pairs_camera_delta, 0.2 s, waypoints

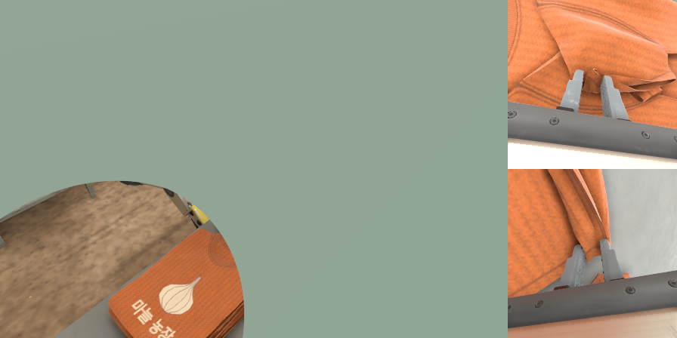R 54 224 959, 52 85 9, 54 -25 -80, 22. L 272 -70 1343, 53 85 7, -66 46 -60, 26. Base. Camera 750, -8 -83 -56

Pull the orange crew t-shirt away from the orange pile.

R: position x=-10 y=-14 z=-4 rotation rx=+2.3 ry=-2.3 rz=+2.6 | L: position x=-11 y=-15 z=-11 rotation rx=+3.7 ry=-1.9 rz=+2.6
